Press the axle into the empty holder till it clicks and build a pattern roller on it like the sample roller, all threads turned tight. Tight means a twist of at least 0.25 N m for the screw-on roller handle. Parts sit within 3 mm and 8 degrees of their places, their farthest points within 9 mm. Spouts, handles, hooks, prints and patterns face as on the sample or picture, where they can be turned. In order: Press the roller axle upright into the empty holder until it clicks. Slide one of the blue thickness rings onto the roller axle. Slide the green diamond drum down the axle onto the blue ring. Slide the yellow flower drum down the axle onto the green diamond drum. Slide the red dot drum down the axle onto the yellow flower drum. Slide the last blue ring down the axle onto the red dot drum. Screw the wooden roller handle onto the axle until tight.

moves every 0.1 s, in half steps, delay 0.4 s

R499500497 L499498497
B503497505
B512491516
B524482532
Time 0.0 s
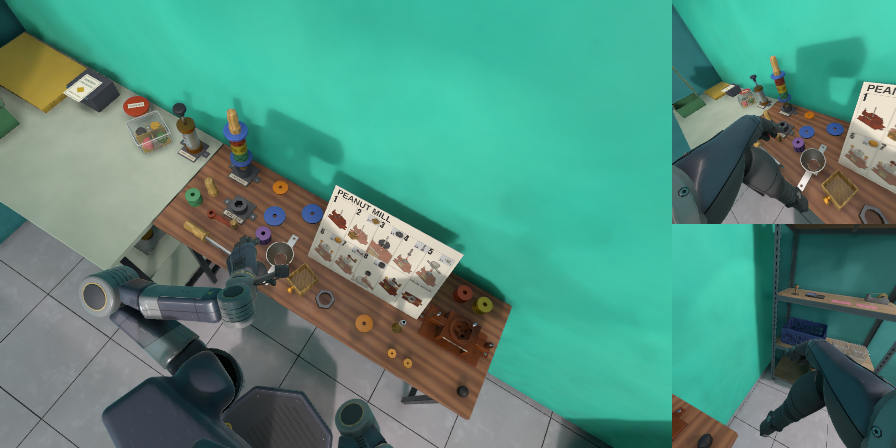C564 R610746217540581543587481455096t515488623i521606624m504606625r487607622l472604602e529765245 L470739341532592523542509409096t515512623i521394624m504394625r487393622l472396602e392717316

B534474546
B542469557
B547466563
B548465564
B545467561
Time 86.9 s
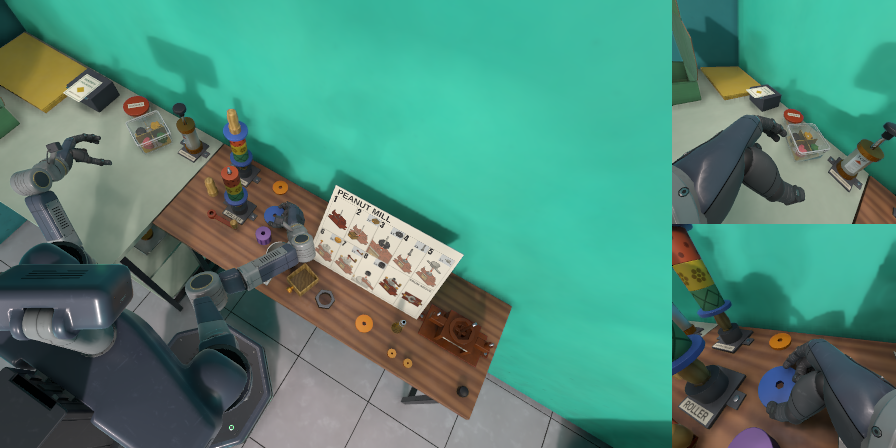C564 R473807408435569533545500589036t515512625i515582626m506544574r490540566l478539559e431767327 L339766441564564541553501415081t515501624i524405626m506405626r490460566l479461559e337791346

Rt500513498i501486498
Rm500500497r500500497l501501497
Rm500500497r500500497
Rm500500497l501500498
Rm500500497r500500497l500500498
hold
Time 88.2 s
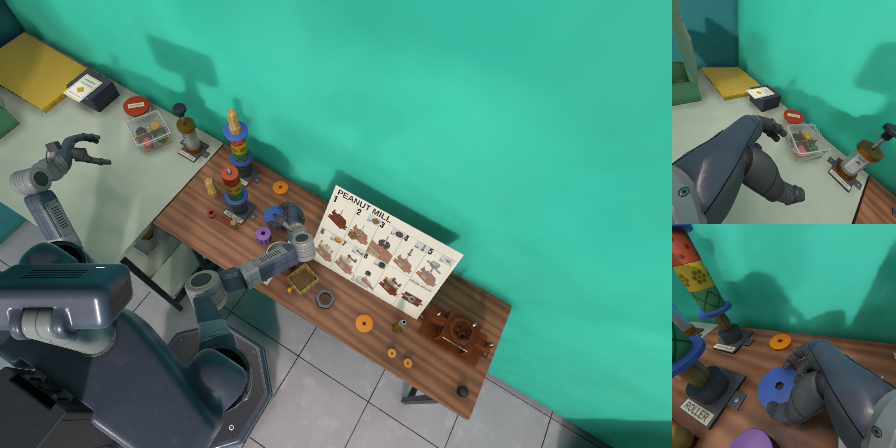C564 R473805408435569533545500589036t515511624i515581625m506544566r490541558l479540553e431763328 L339765441564564541553501415081t515501624i524405626m506405626r490460566l479461559e337789346

R501448498r499501499l500501500e501456503 L502448497e496454507
R501454498e502458501 L502452497e498458503
R501460498e502460501 L501458498e500460500
R502460497e502460501 L499460497e500460500
R500458496e502460501 L500458496e500460500
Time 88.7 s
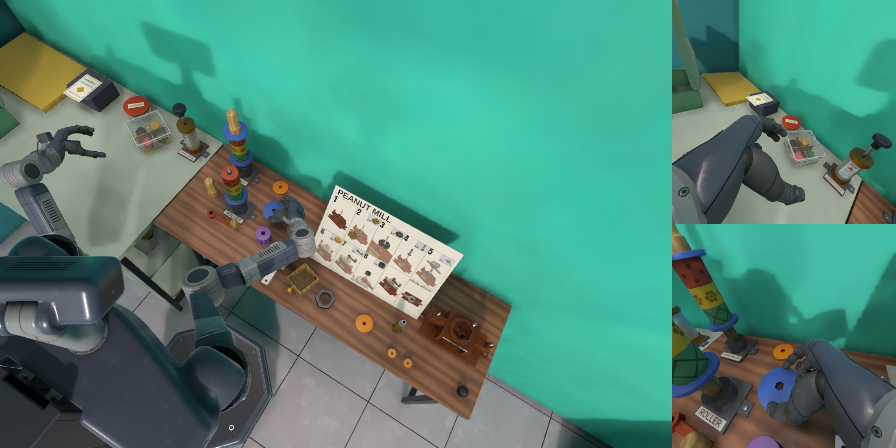C564 R473794408435568533545500589037t515511624i515581625m506545563r490542556l478541551e431753328 L339754441564564541553501415081t515501624i524405626m506405626r490460566l479461559e336778347

R499456497e502460501 L500456496e499460502
R499458497e502460501 L502458497e500460500
R501458498e502460501 L501458498e500458500
R502460497e502458501 L499458497e502458501
R502458497e502458501 L499456497e502458501
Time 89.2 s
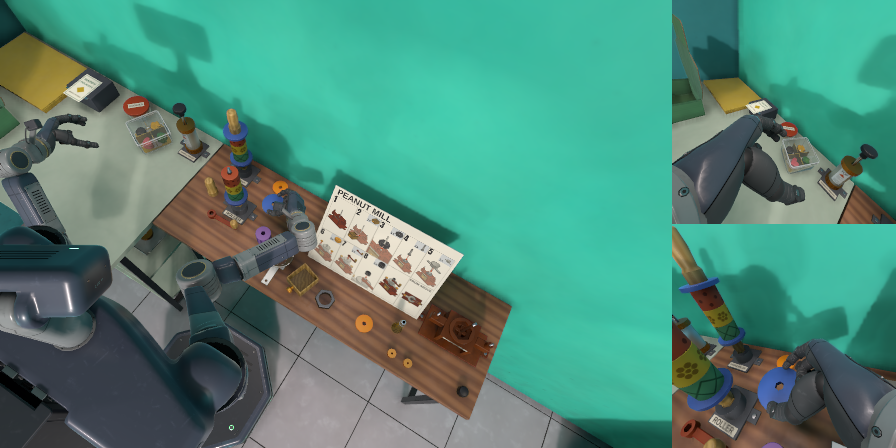C564 R473783408435569533545500589037t515511624i515581625m506545563r490543556l478542551e431742328 L339742441564564541553501415081t515501624i524405626m506405626r490460566l479461559e336767347

R499458497e502458501 L502458497e500458500
R499458497e502460501 L502460497e501460498
R499458497e502460501 L500458496e500460500
R502458497e502460501 L500456496e499460502
R502458497e502460501 L499458497e499460502
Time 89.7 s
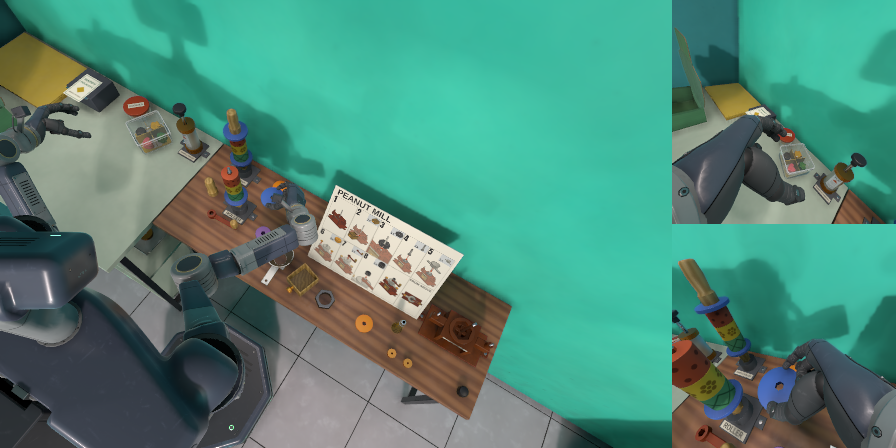C564 R473771408435569533545500589037t515511624i515581625m506545563r490543556l478542551e431730328 L339731441564564541553501415081t515501624i524405626m506405626r490460566l479461559e336755347

R501460498e502460501 L501460498e502460501
R499458497e502458501 L502458497e502460501
R500458496e502458501 L500456496e499458502
R500460496e502460501 L500458496e500460500
R499460497e502460501 L500460496e500460500
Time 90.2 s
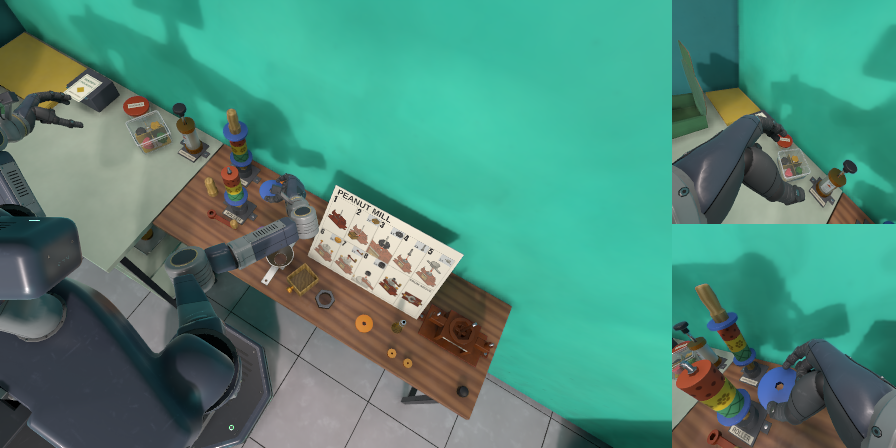C564 R473760408435569533545500589037t515511624i515581625m506545563r490543556l478542551e431719328 L339720441564564541553501415081t515501624i524405626m506405626r490460566l479461559e336745347

R501460498e502460501 L502460497e500460500
R501456498e502460501 L501456498e499458502
R502456497e502460501 L499456497e501458503
R500458496e502460501 L500458496e502460501
R500460496e502460501 L502460497e500460500
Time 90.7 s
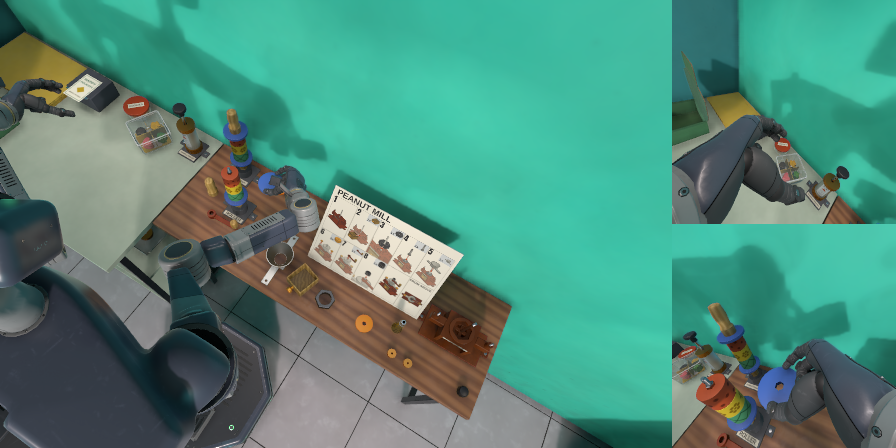C564 R473749408435569533545500589037t515511624i515581625m506545563r490543556l478542551e431708328 L339709441564564541553501415081t515501624i524405626m506405626r490460566l479461559e336734347

R499460497e502460501 L502458497e500460500
R499460497e502460501 L500460496e500460500
R499464497e502460501 L500464496e504462498
R502472497e504464500 L499470497e506464494
R502480497e504474500 L499478497e504474498
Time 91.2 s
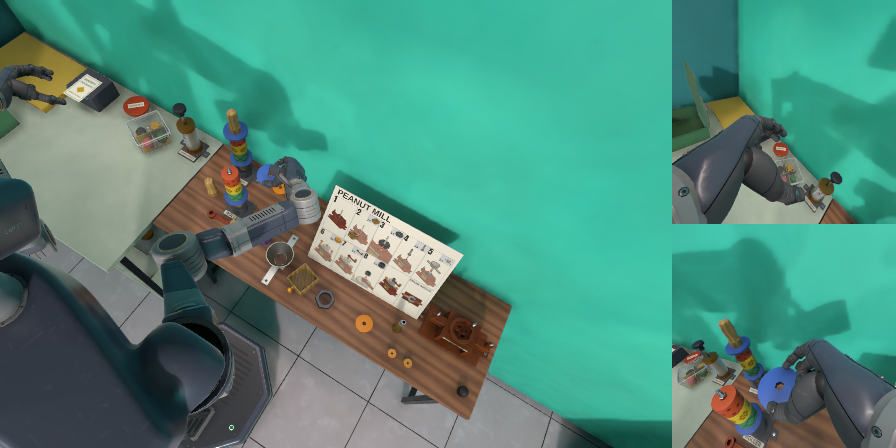C564 R473738408435569533545500589037t515511624i515581625m506545563r490543556l478542551e431697328 L339698441564564541553501415081t515501624i524405626m506405626r490460566l479461559e336722347

R500488496 L502488497e500488500
hold
hold
hold
hold
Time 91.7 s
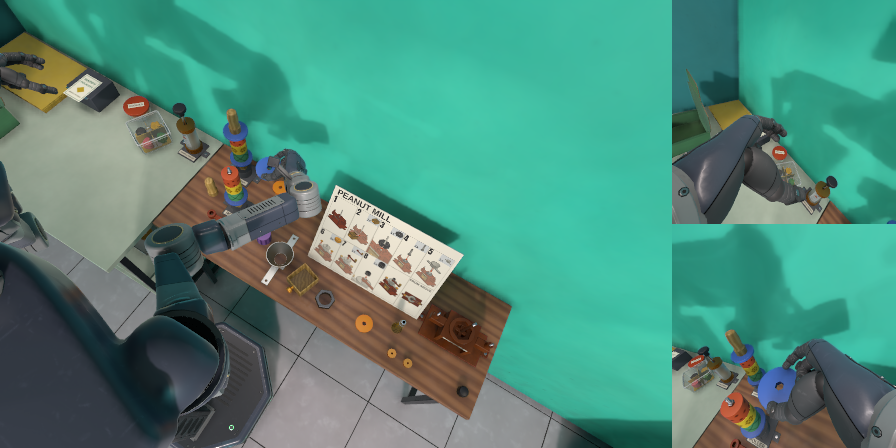C564 R473731408435569533545500589037t515511624i515581625m506545563r490543556l478542551e431690328 L339690441564564541553501415081t515501624i524405626m506405626r490460566l479461559e337715346

L500496496
R494498499500502500500
R479502499500506500500
R458506502500508500500
R437504506500508500500
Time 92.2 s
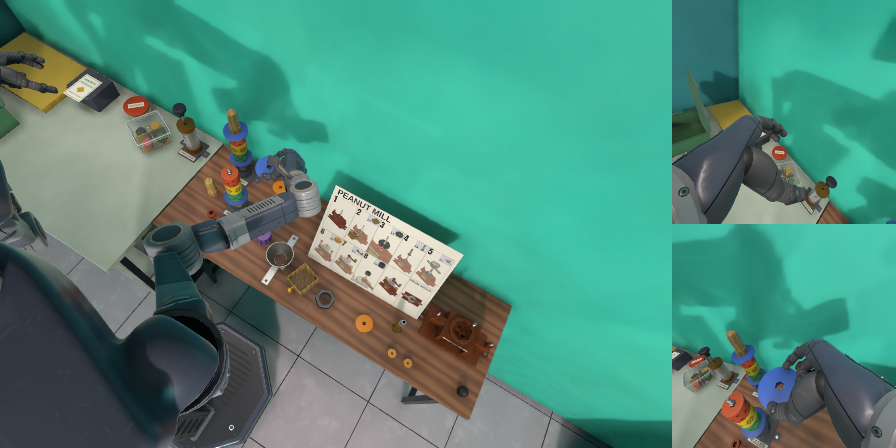C564 R473731408435569533545500589037t515511624i515581625m506545563r490543556l478542551e431690328 L339690441565564541553501415081t515501624i524405626m506405626r490460566l479461559e337715346

R422504508500508500500
R413508511500510500500e435490464
R416512514500510500500e443488467
R430518513500510500500e457492471
R451524510500510500500e473498476
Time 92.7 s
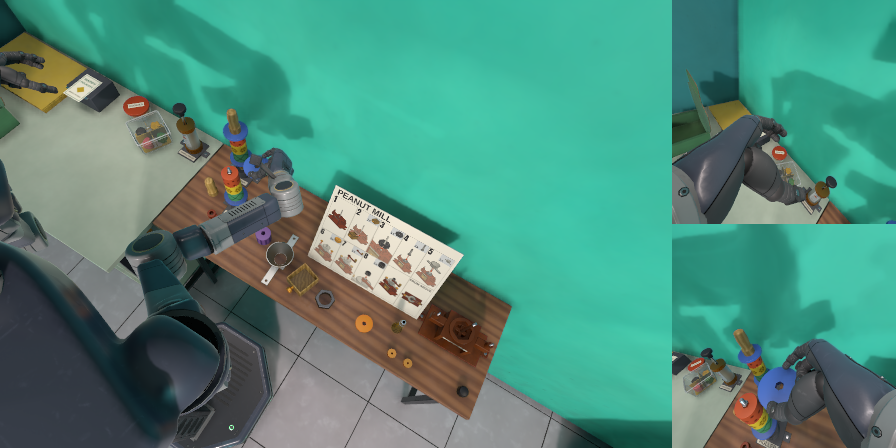C564 R460732410437569537551500586037t515511624i515581625m506545563r490543556l478542551e420690321 L339690441564564541553501415081t515501624i524405626m506405626r490460566l479461559e337715346

R471526505500508500500e485500483
R486520500501506498500
R497510498
hold
hold
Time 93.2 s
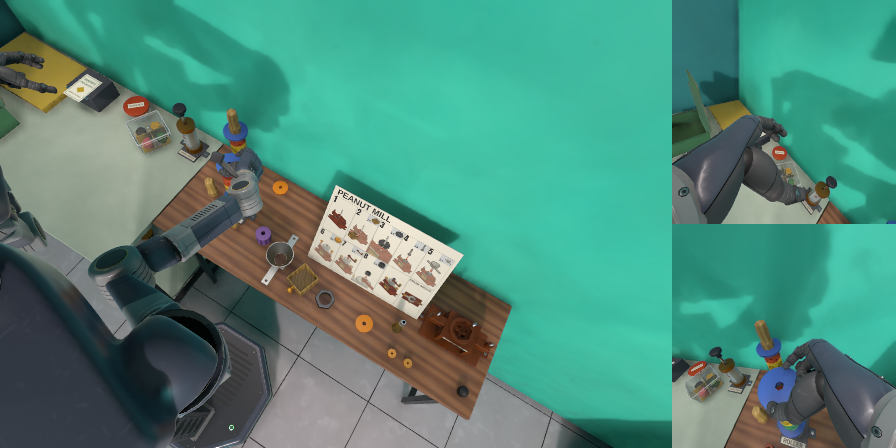C564 R444738414441569542558500581037t515511624i515581625m506545563r490543556l478542551e409689314 L339690441564564541553501415081t515501624i524405626m506405626r490460566l479461559e337715346

hold
hold
hold
R500496496
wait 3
R499500497501502503500
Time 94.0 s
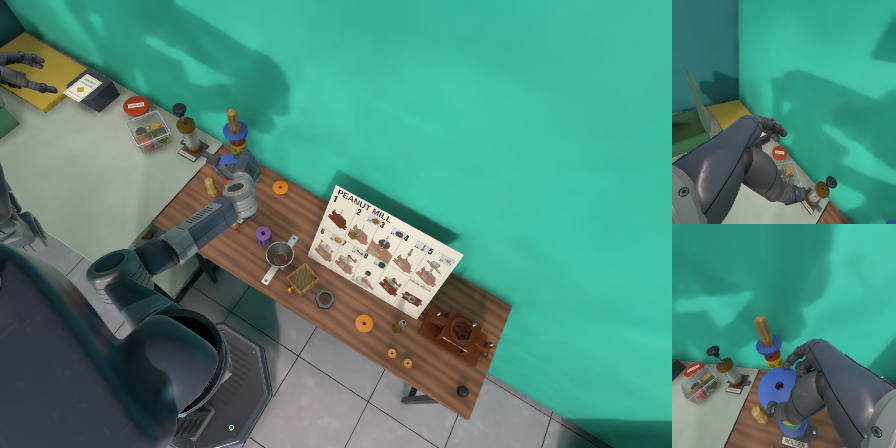C564 R443739414442569543559500580037t515511624i515581625m506545563r490543556l478542551e409689313 L339690441564564541553501415081t515501624i524405626m506405626r490460566l479461559e337715346

R499502497
R499506497
R502508497
R502510497
R502510497
R500510496
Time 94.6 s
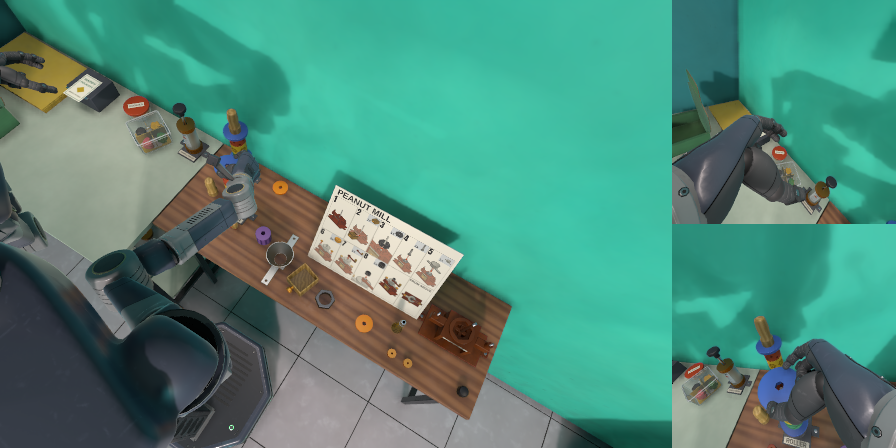C564 R443740414441568544560500580037t515511624i515581625m506545563r490543556l478542551e409690313 L339690441564564541553501415081t515501624i524405626m506405626r490460566l479461559e337715346

R499508497
R499510497
R502510497
R502510497
R502508497
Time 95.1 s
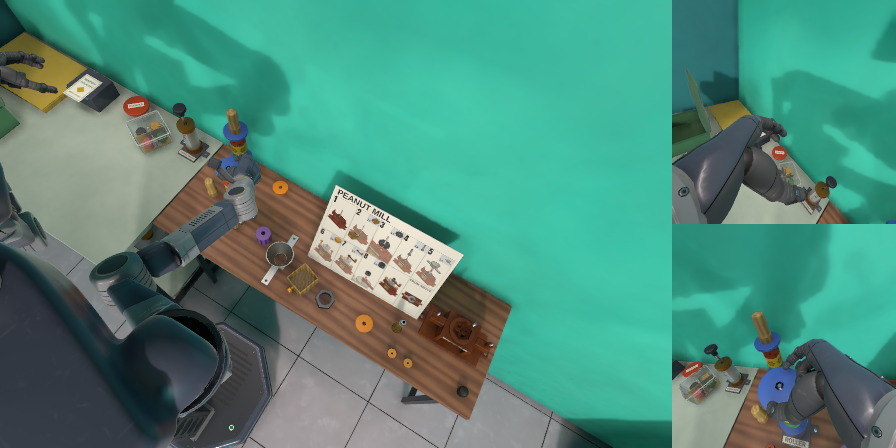C564 R443743414441568544560500580037t515511624i515581625m506545563r490543556l478542551e410691312 L339690441564564541553501415081t515501624i524405626m506405626r490460566l479461559e337715346

R500508496
hold
R499502497
hold
hold
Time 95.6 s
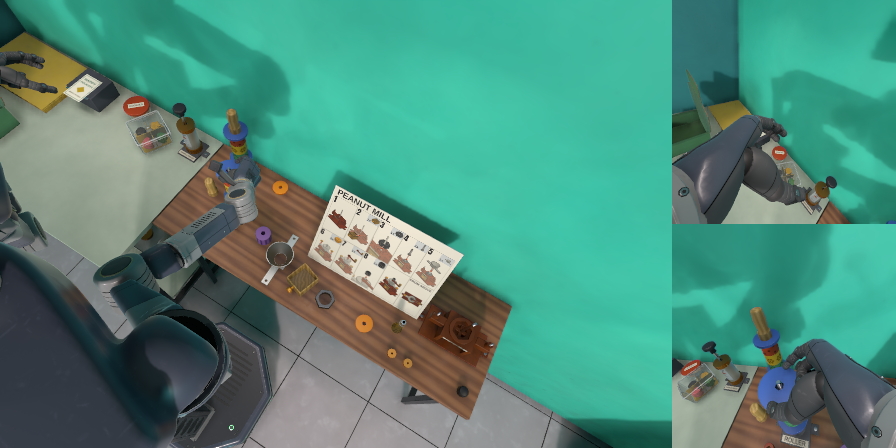C564 R443746414441568544560500580037t515511624i515581625m506545563r490543556l478542551e411693312 L339690441564564541553501415081t515501624i524405626m506405626r490460566l479461559e337715346

R500500496
R500502496
hold
hold
hold
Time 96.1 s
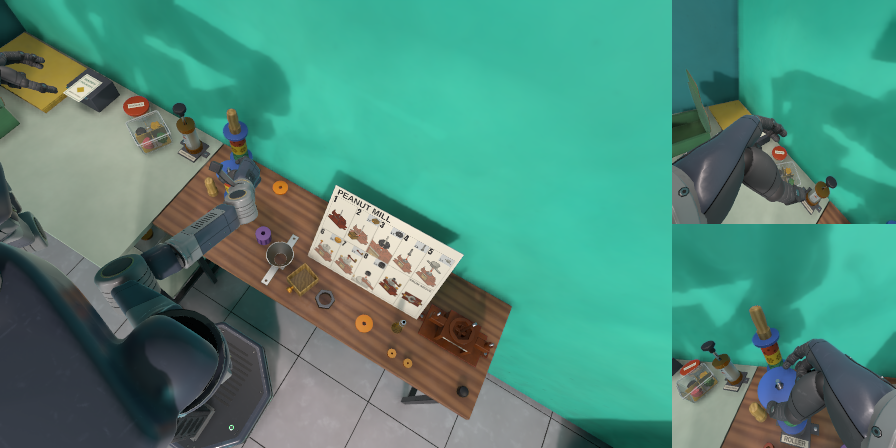C564 R443747414442568544560500580037t515512624i515581625m506545563r490543556l478542551e411693312 L339690441564564541553501415081t515501624i524405626m506405626r490460566l479461559e337715346

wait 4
R500500496t500511499i501489499r500500501l500499500 L515512495496510507500t500495500i500504500m500504500
R500500496501500503500t500500501i500500501m500499504r500499504l501498503 L529530495492518514500
Rt500487501i500513501m500500506r500498508l501498506 L545550493492522516500i500504500m500504500
R501498498500500500500t500482500i500517500m500498508r500499505l501498507 L559564489491524518500i500501500m500501500
Rt500482498i500517498m500499507 L568572486493522519500t500493500i500503500m500504499r500500499l500500499
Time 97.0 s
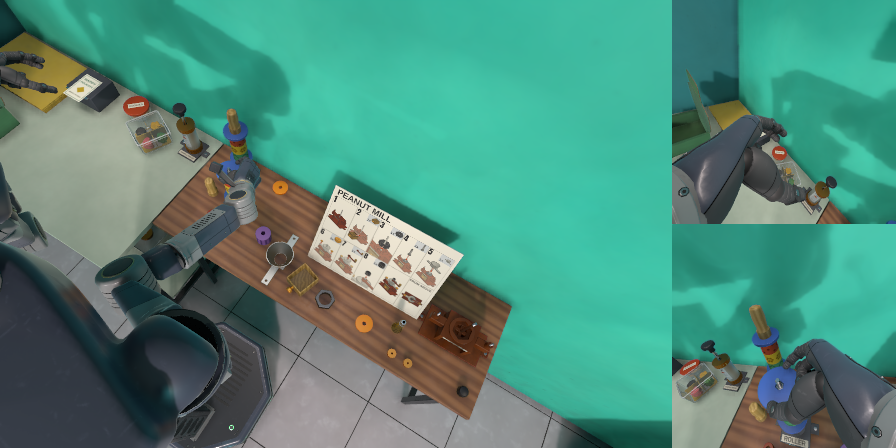C564 R443747414442568544560500580036t515512624i515582625m506545563r490543556l478542551e411693311 L339690441564565541553501415081t515501624i524405626m506405626r490460566l479461559e337715346

R503496495t500492499m500500505r500500502 L571576485494522517500t500497500i500501500m500501499r499500500l500500501
R512492489t500498500i500501500l500500502 L572576483494522517500t501491500i500505500m500505499r500500498l500500499
R522486480500502500500t500501500r500500502 L572576483496522518500t500503500i500501500m501500500r500500501l500500501
R543482468500510500500r500500502e492496497 L571576485497522520500i500499500m500500501
R564484455500518500500l501500500e492498495 L571578485496524518500t500505500i500498500
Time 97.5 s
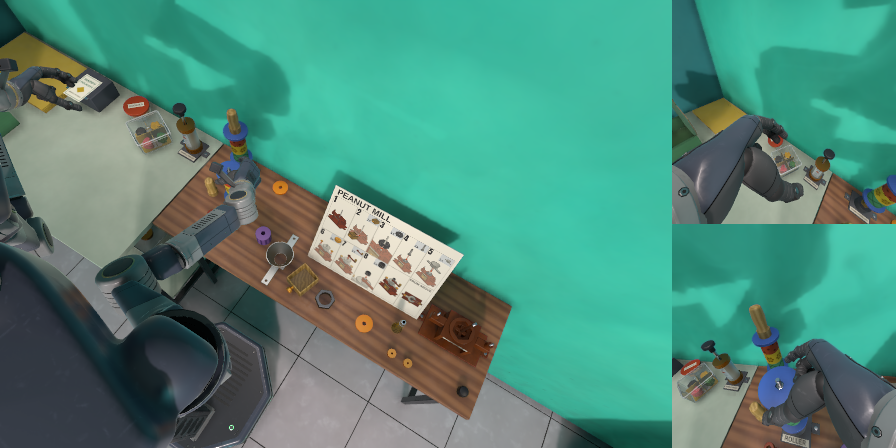C564 R443747414441568544560500580062t515495624i515599625m506543573r490541562l478539558e411693312 L354707439559577522534501406068t515494625i524411626m506411625r490460565l479461559e344718342

R579492448502522501500e501508491 L571578485497522520500m500499500
R590504446502522501500r500499501e513516494 L572578486498522518500
R596510444502522501500e520520498 L573576489500522519500
R595512446502522501500e523520500 L572576491500522519500
R593514445502522501500e527520503 L572578491500522519500
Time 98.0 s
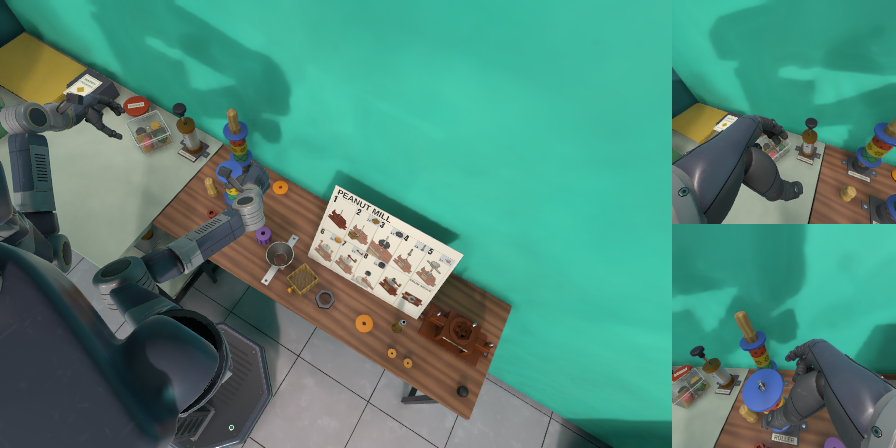C564 R454744406446568549567500574062t515495624i515599626m506544574r490541565l478539560e410694310 L373730435548588506512500401069t515495625i524411626m506411626r490460566l478461560e352722335

R593516445502522501500 L574578492502522520500
R593516445502522501500 L574576492504522519500
R592514444502522501500 L574576492504522519500
R584514449502522501500e530512509 L573578493504522519500e492494532
R572512456502522501500 L571576495506522518500
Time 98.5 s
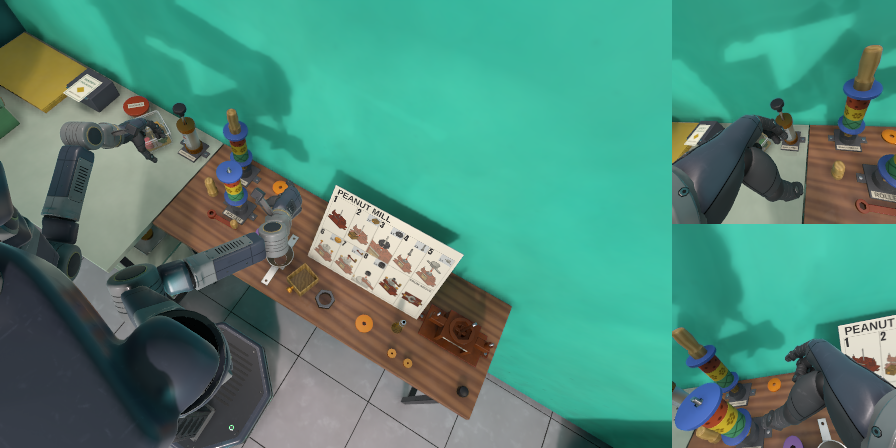C564 R480747392456566561581500558062t515495624i515599626m506544574r490540566l479539560e416700309 L392752432532595497491500400069t515495625i524411626m506411625r490460566l478461560e355722334

R554508466500522500500 L559572497506522518500
R535504475500520500500 L547566496506522518500
R517500485502514501500 L533552497508522517500
L518536497509520515500
L507518497506512509500
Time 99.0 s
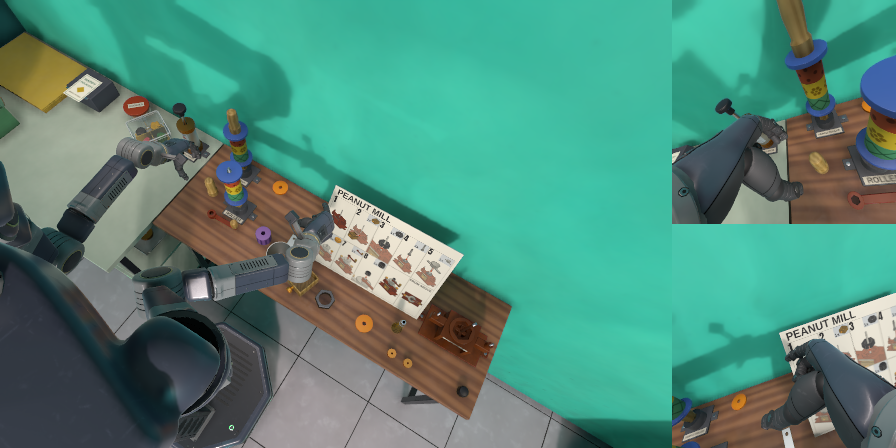C564 R503751380469565569592500540062t515495624i515599626m506544574r490540566l479539560e423703311 L411774431513599496470500405069t515495625i524411626m506411625r490460566l478461560e355721343

hold
L499498497500500500500
hold
hold
R501500498
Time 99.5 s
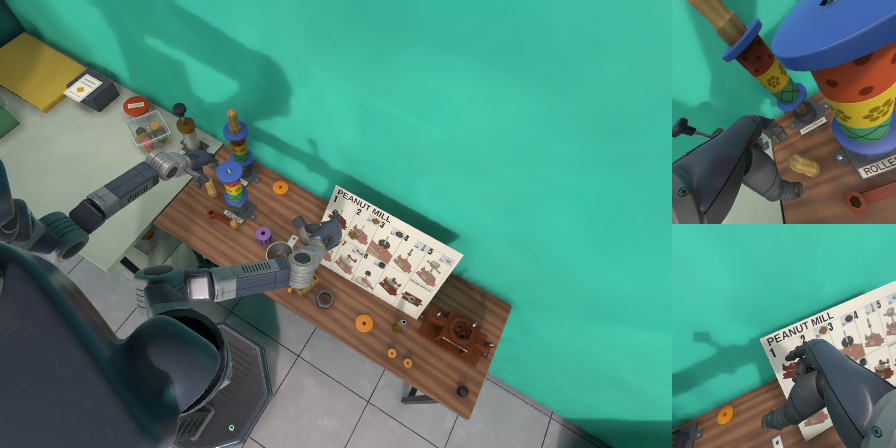C564 R507751378475565572595501533062t515495624i515599626m506544574r490540566l479539560e423702311 L417784431500600500455500411069t515495625i524411626m506411625r490460566l478461560e356719348

L499508497t500492500i500508500m500508500
L501524498t500489500i500511500m500512500
L501538498t500489500i500511500m500512500
L501546498t500490500i500512500m500512500
L499542497t500490500i500513500m500512500
L501530498t500491500i500513500m500512500
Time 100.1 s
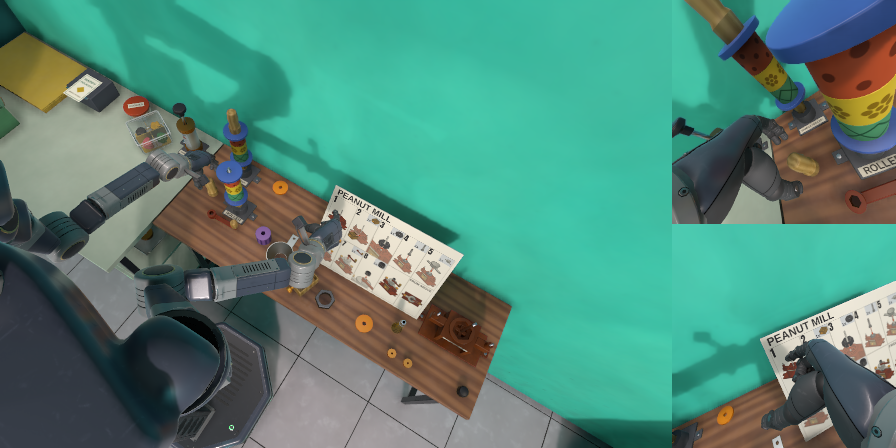C564 R507751378475565572595501533062t515495624i515599626m506544574r490540566l479539560e423702311 L416787431500600500455500411056t515489625i524418626m506418625r490460566l478461560e356719348

L501516498t500490500i500506500m500505500
L499506497t500499500i500505500m500505500
Lt500495499i499504499m500502499r500500499l501500499
Lt501489497i499507498m500506498r500500497l501500497
Lt502482495i498508497m499507497
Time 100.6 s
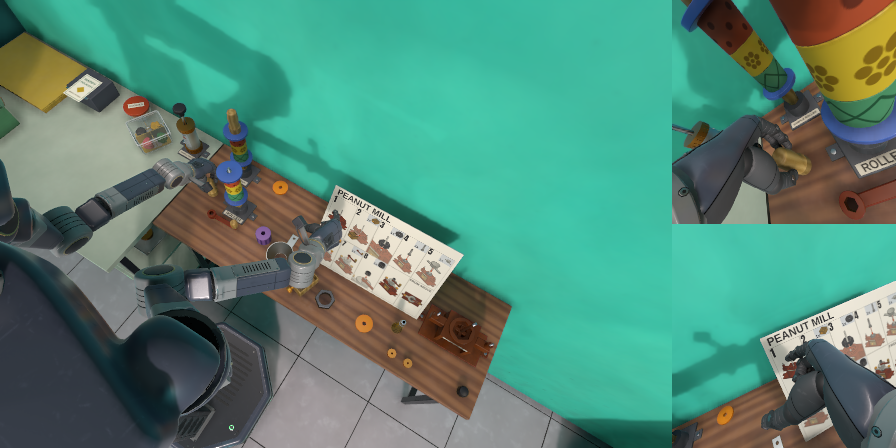C564 R507751378475565572595501533062t515495624i515599626m506544574r490540566l479539560e423702311 L417797431500600500455500411027t515476625i524434626m506434626r490460566l478461560e358718351

Lr500500497l501500497
Lt501481495i499510497m500510497r500500497l501500497
Lt501482495i499511497
Lr500500497l500500498
L499488494r500500497l500500498
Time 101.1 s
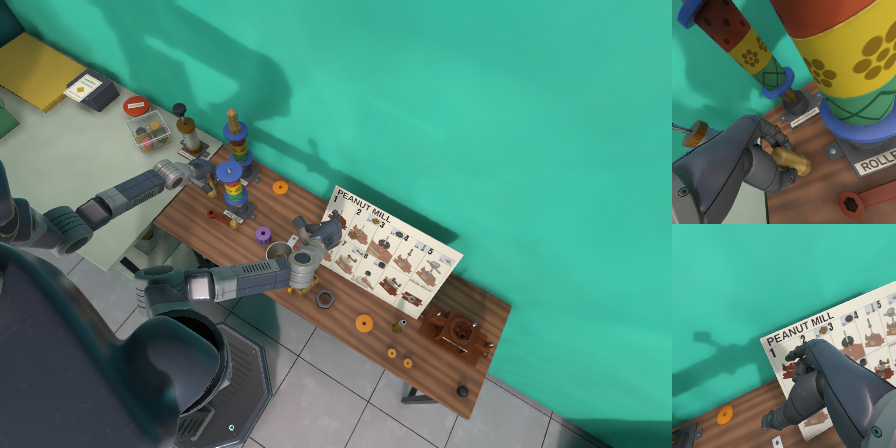C564 R507751378475565572595501533062t515495624i515599626m506544574r490540566l479539560e423702311 L417797431500600500455500411024t515475624i523436625m506435625r490460563l479461557e358719351

L496472488
R499498497 L492452476500498500500r500499497l500499498
L486436458500492500500
L482422446500486500500
L479414442500482500500
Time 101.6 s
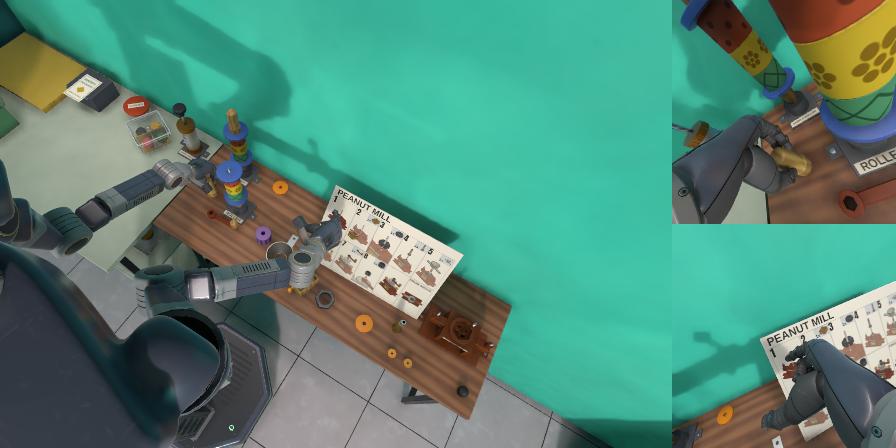C564 R507751378475565572594501533062t515495624i515599626m506544574r490540566l479539560e423702311 L416794430500600500455500411024t515475624i524436625m507435626r490460559l479461553e357719349

L482410446500478500500i498509497m499509496r499499499l500499499
L487406452498478499500
L495404459498478499500
L502402466500478500500r500498499l500499500
L513400475500478500500
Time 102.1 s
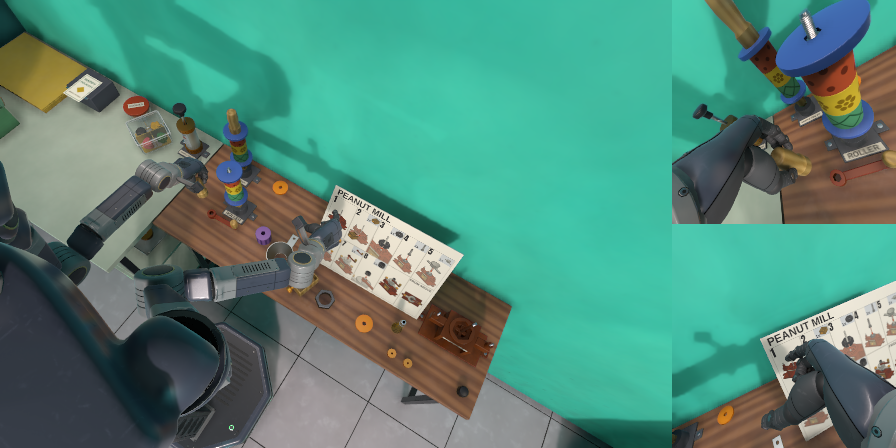C564 R507751378475565572594501533062t515495624i515599626m506544574r490540566l479539560e423702311 L412774418501600500468501405024t515475624i524436625m507435626r490459557l479460552e360723327

L527398484500480500500e472496582
L540404492497480501500e473486622
L550412503497478501500e493474644
L569420510500478500500e522460646
L580432515500480500500e549452632
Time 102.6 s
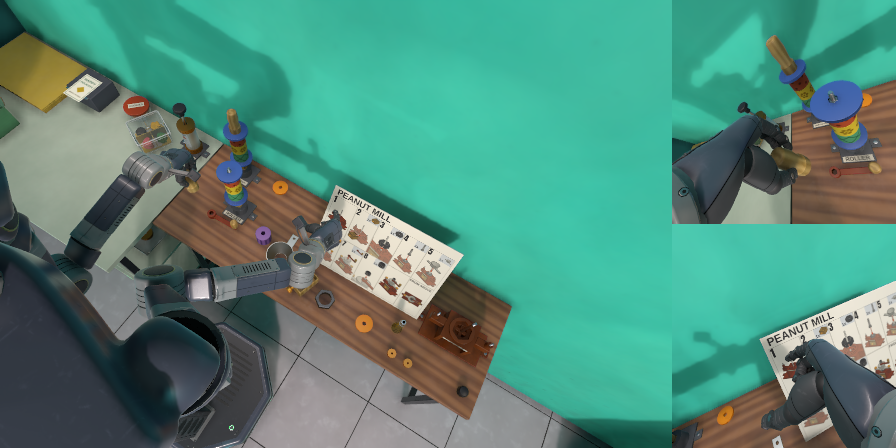C564 R507751378475565572594501533062t515495624i515599626m506544574r490540566l479539560e423702311 L414747410502600501487501401024t515475624i524436625m506436625r490457556l478458551e359723329

L583450514500480500500e566452602
L578474511501478498500e568458568
L560494509501478498500
L536512506499480497500
L516516501499484497500
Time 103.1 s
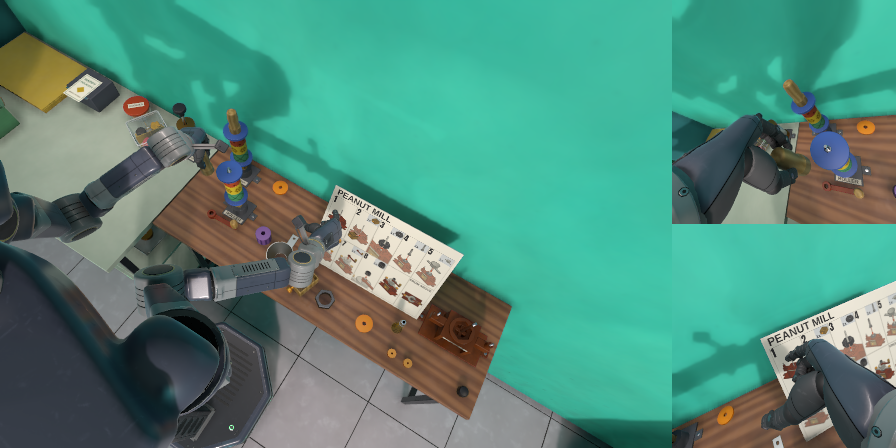C564 R507751378475565572595501533062t515495624i515599626m506544574r490540566l479539560e423702311 L432728413501600500508500400024t515475624i524436625m506436625r490457556l478458551e367713363

hold
hold
L498498499
hold
hold
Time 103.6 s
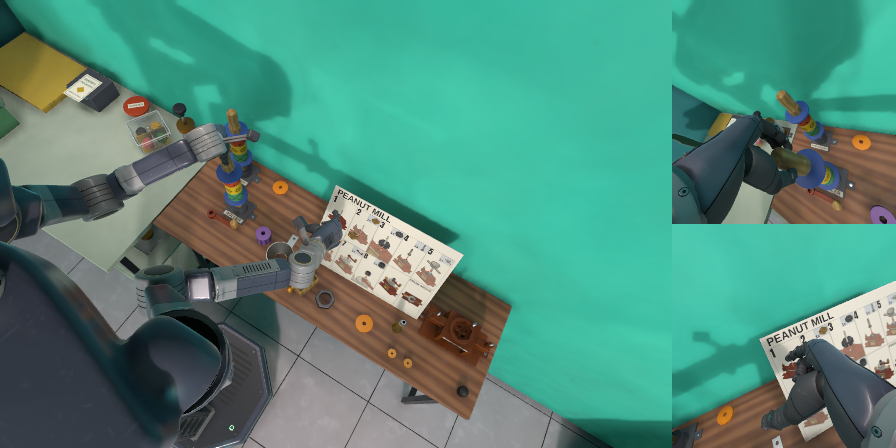C564 R507751378475565572595501533062t515495624i515599626m506544574r490540566l479539560e423702311 L441730415503600500523500403024t515475624i524436625m506436625r490457556l478458551e376709368

L499500497502500501500
hold
L498504499502500501500
L498506499
L499510497
L499510497
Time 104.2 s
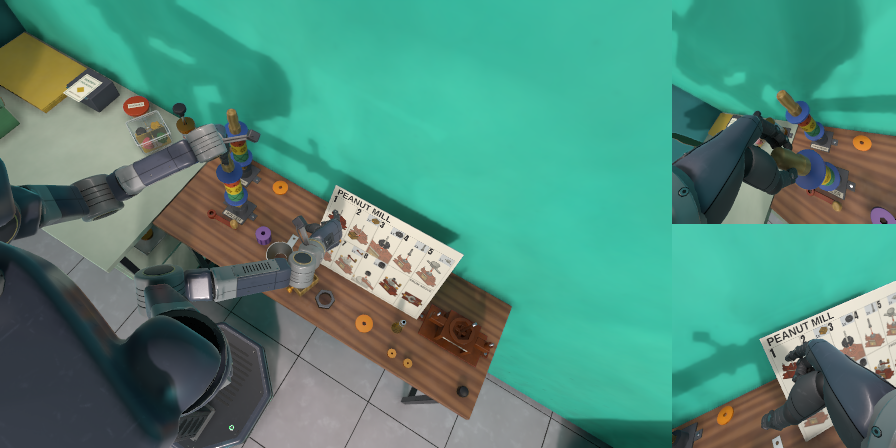C564 R507751378475565572595501533062t515495624i515599626m506544574r490540566l479539560e423702311 L441730415502600501523500403024t515475624i524436625m506436625r490457556l478458551e376709368

L499508497
hold
hold
hold
L499506497498502503500t501478494i498511497m500511496
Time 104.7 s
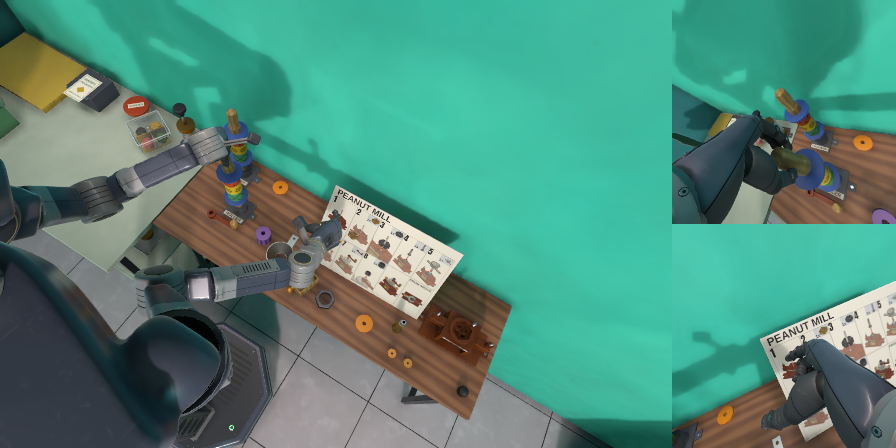C564 R507751378475565572594501533062t515495624i515599626m506544574r490540566l479539560e423702311 L441732415502600502523501403024t515475624i524436625m506436625r490457556l478458551e376710367

L501514498497512505500t502472490i498514495m500514494
L501510498500548504500t502471490i498515495
L498504499499586502500m499514494
L497502498500604500500e425516481
L497502498501606498500
L497502498500608500500
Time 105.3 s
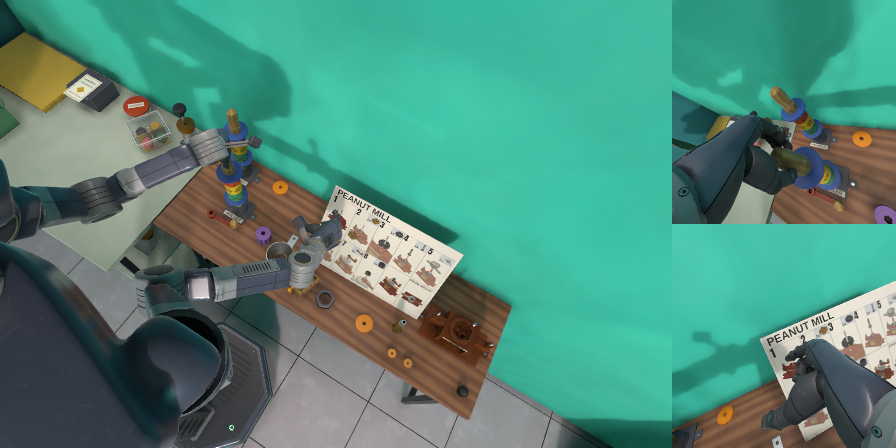C564 R507751378475565572594501533062t515495624i515599626m506544574r490540566l479539560e423702311 L442734415499600500508500400023t515475624i524437625m507436625r490457556l478458551e373711366

L497502498500608500500
L496502500500608500500e461468539
L496502500498608499500
L496502500498608499500
L496502500500608500500
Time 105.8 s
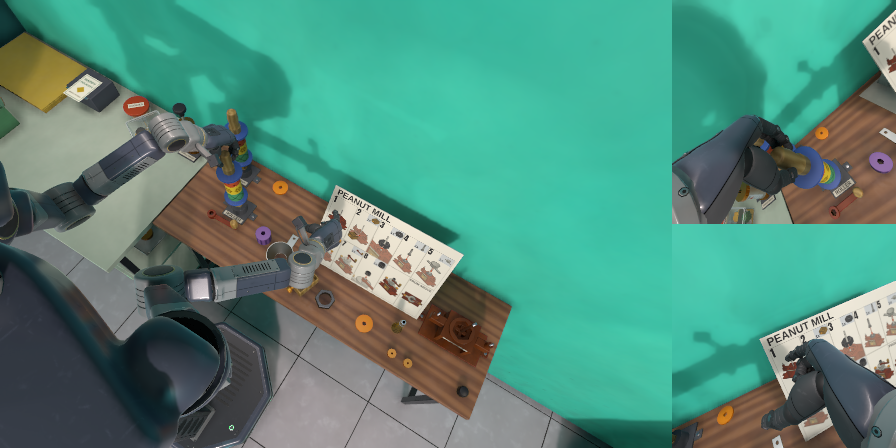C564 R507751378475565572595501533062t515495624i515599626m506544574r490540566l479539560e423702311 L442734415499600500421500439023t515474624i525437625m506436625r490457556l478458551e357711365

L496502502500608500500
L496502502498608499500
L496502502498606499500
L497500501501600498500
L497500501501564498500
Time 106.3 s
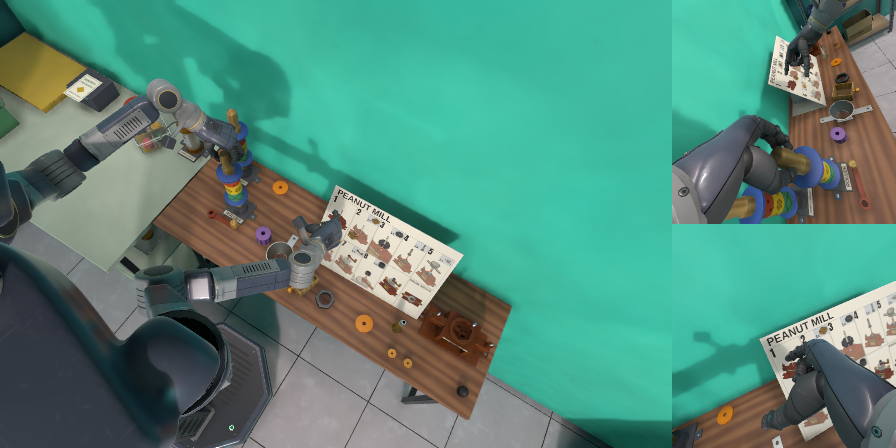C564 R507751378475565572595501533062t515495624i515599626m506544574r490540566l479539560e423702311 L441734415500600500406499534023t515474624i525437625m506436625r490457556l478458551e358698381

hold
hold
hold
L498498499500500500500
hold
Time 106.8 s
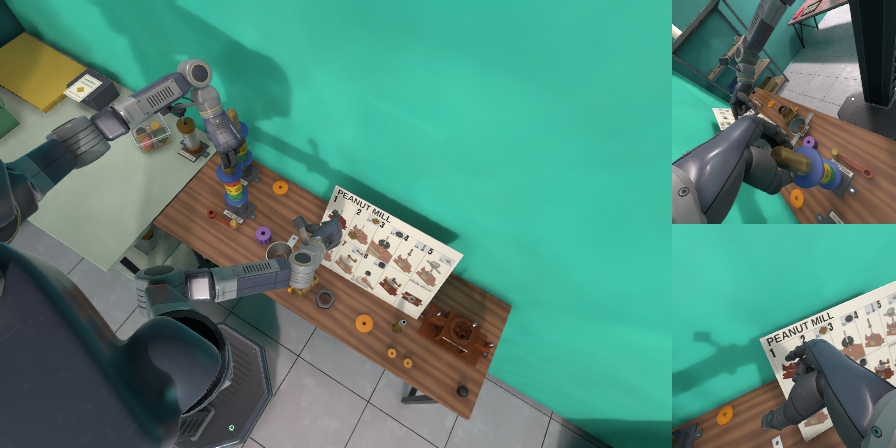C564 R507751378475565572594501533062t515495624i515599626m506544574r490540566l479539560e423702311 L441734415501600499448501585023t516474624i525436626m506435625r490457556l478458551e373685390

hold
hold
L498500499502496501500t501476493i497513496m500513495
L499500502502486501500t500490498i499506499m500506498
L499502502502454501500t500501500i500499500m500499500
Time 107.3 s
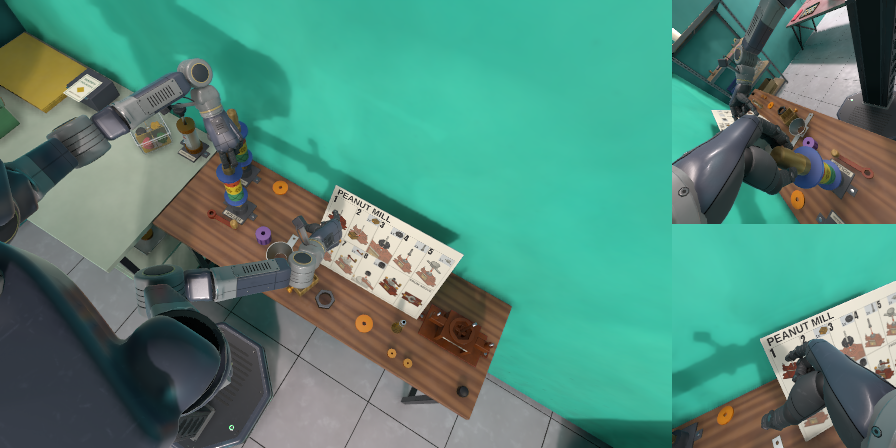C564 R507751378475565572595501533062t515495624i515599626m506544574r490540566l479539560e423702311 L441734415501600499448501585023t515474624i525436626m506435625r490457556l478458551e373685390

L499502502502420501500t500502500i500498500m500498500
L497502501500402500500t500503500i500497500m500497500
L498498499498400499500t500504500i500497500m500497500e436560448
L499498497500400500500t500508500i499491499m500491499r500502504l501502502
L500498496500402500500t500506500i499490499r500501504l500501503
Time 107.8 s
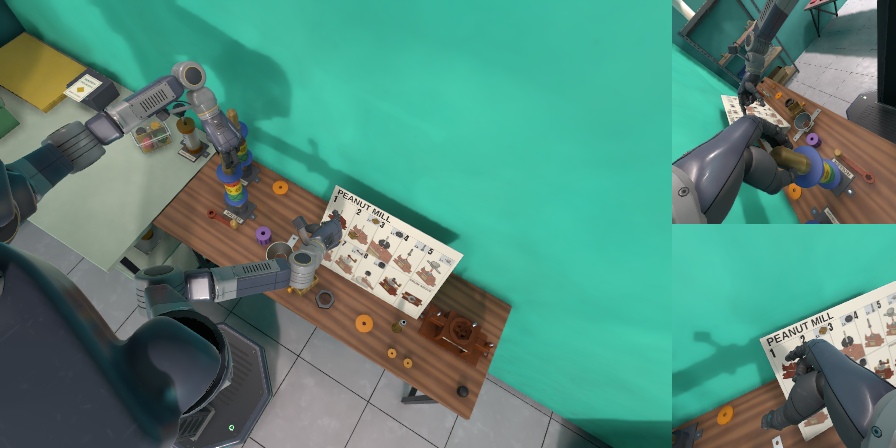C564 R507751378475565572594501533062t515495624i515599626m506544574r490540566l479539560e423702311 L441735415500600501423500564027t515475624i525434626m506433626r490457556l478458551e365692386

L501498494500402500500t500503500i499493499m500495500r500502507l501502506
L502498497500400500500i499499500
L502498497500400500500r500500503l500500502
L502500497502402501500r500500502l500500502
L501500498502402501500i500501500r500500502
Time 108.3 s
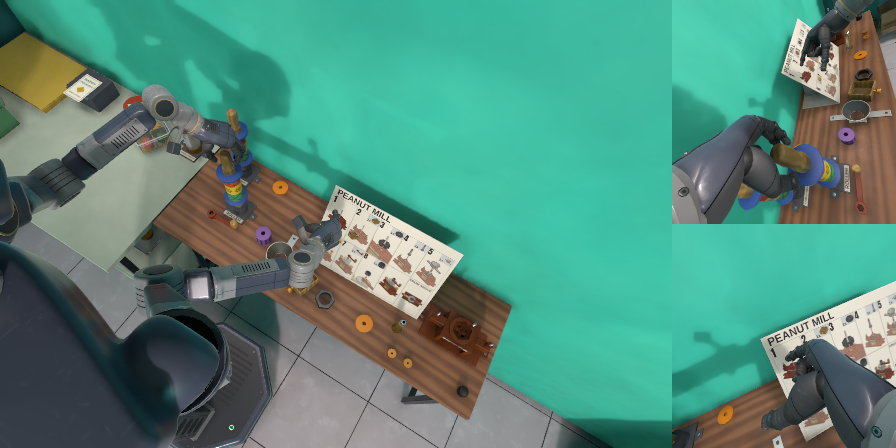C564 R507751378475565572594501533062t515495624i515599626m506544574r490540566l479539560e423702311 L441735415500600500403500476044t515483624i524422625m506424625r490459560l478460555e354707370

L499500497499400502500l501501502e551500501
L499500497499400502500r500500502
L501500498501400503500
L500500496501400503500
L499500497501400503500e584466529
